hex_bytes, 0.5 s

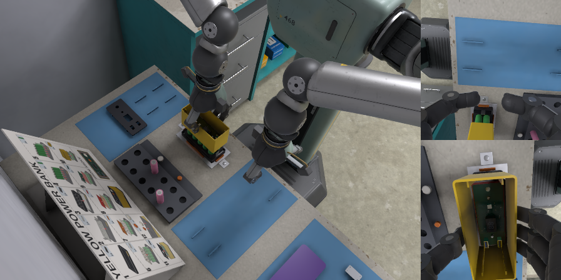R 38 845 572, 1 100 0, 73 0 69, 51, tips 0 -35 145, 23 33 147, 0 33 146, -23 33 147. L 174 811 413, 0 100 1, -73 1 -69, 22, tips 0 21 129, 23 -103 129, 0 -19 131, -23 -103 129. Base. Camera 968, 5 85 52, 100 -6 0

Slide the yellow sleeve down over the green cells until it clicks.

80E7FD9DC7FC8017E3B888008427E68007D87F68007E68008007D87F3800800800800800800D31800800800800800800800800800800800800800800800
